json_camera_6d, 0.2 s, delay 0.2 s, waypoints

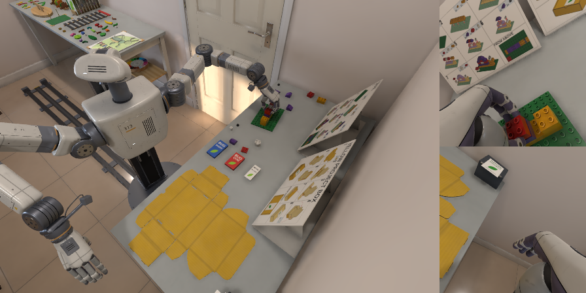R -403 359 749, 2 63 78, 66 58 -48, 96, tips 15 -12 123, 21 106 124, 4 106 125, -13 107 122, -28 104 102. L 267 -198 1260, 1 65 76, -89 -35 31, 26, tips 14 -25 124, 24 -65 125, 6 -66 125, -10 -43 56, -22 -42 51. Base. Camera 930, -2 -63 -78
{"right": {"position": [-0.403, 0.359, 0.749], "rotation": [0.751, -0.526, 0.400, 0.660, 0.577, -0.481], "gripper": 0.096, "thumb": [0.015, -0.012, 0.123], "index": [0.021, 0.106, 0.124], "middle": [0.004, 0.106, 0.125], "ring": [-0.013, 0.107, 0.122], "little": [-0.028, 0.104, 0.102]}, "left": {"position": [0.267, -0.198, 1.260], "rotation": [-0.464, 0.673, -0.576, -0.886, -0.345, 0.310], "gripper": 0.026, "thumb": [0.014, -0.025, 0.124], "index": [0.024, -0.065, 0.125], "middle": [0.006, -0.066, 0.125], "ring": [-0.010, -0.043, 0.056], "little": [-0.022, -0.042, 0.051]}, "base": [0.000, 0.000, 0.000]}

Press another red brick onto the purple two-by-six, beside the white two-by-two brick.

{"right": {"position": [-0.403, 0.359, 0.748], "rotation": [0.751, -0.526, 0.400, 0.660, 0.577, -0.481], "gripper": 0.096, "thumb": [0.015, -0.012, 0.123], "index": [0.021, 0.106, 0.124], "middle": [0.004, 0.106, 0.125], "ring": [-0.013, 0.107, 0.122], "little": [-0.028, 0.104, 0.102]}, "left": {"position": [0.266, -0.191, 1.268], "rotation": [-0.464, 0.673, -0.576, -0.886, -0.346, 0.309], "gripper": 0.012, "thumb": [0.019, -0.057, 0.112], "index": [0.021, -0.046, 0.118], "middle": [0.005, -0.053, 0.119], "ring": [-0.011, -0.043, 0.056], "little": [-0.021, -0.041, 0.052]}, "base": [0.000, 0.000, -0.001]}
